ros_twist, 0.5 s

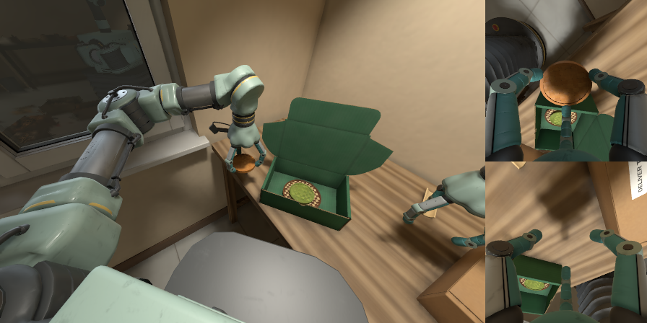R 401 -358 125, 0 0 -100, -96 29 0, 84, tips 0 -50 147, 43 25 147, -43 25 147. L 476 131 117, 1 0 -100, 82 57 1, 78, tips 0 48 146, 42 -24 146, -40 -23 146. Base. Camera 104 22 495, 68 20 -70, 29 -96 0

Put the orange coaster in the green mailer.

right_twist: {linear: {x: 0.000, y: -0.001, z: 0.000}, angular: {x: 0.00, y: 0.00, z: 0.00}}
right_gripper: {position: 0.084}
right_thumb: {thumb_x: 0.000, thumb_y: 0.000, thumb_z: 0.000}
right_index: {index_x: 0.000, index_y: 0.000, index_z: 0.000}
right_middle: {middle_x: 0.000, middle_y: 0.000, middle_z: 0.000}
left_twist: {linear: {x: 0.000, y: -0.242, z: -0.009}, angular: {x: 0.00, y: 0.00, z: -0.21}}
left_gripper: {position: 0.063}
left_thumb: {thumb_x: 0.000, thumb_y: 0.000, thumb_z: 0.000}
left_index: {index_x: 0.000, index_y: 0.000, index_z: 0.000}
left_middle: {middle_x: 0.000, middle_y: 0.000, middle_z: 0.000}
cmd_vel: {linear: {x: 0.000, y: 0.000}, angular: {z: 0.000}}
